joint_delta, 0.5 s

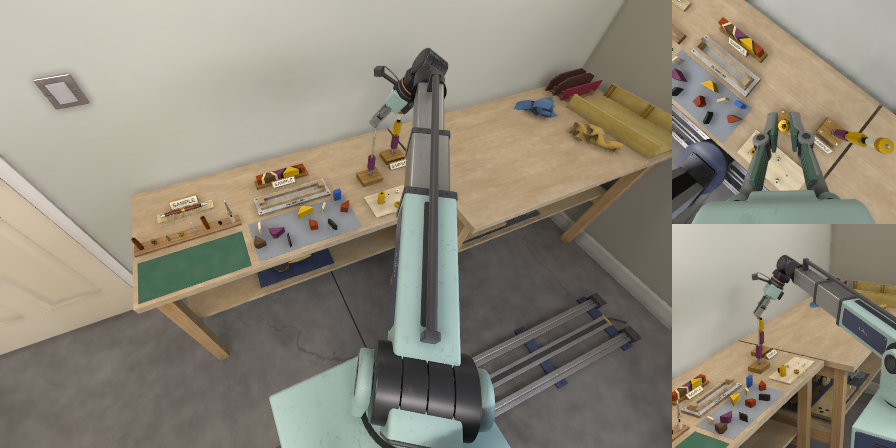R joints 32 98 140 142 32 -88 108, 764 -310 264, 41 37 -83, 66 -75 0, 15. Torso joints 656. Camera 24 141 838, 56 -23 -80, -39 -92 0

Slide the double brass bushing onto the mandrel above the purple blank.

R501489498498501513491494
